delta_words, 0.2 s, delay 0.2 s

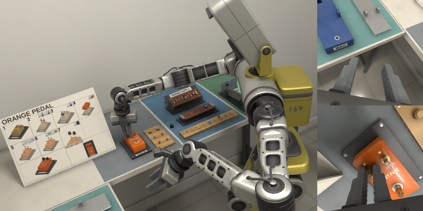R -266 921 1246, 0 100 0, 100 0 1, 11. L -135 820 830, -72 68 14, 19 0 98, 39. Base. Camera 982, -7 53 84, 99 14 0

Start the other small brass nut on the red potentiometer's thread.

R right 0 cw 18 open 15 L right 0 B500500500
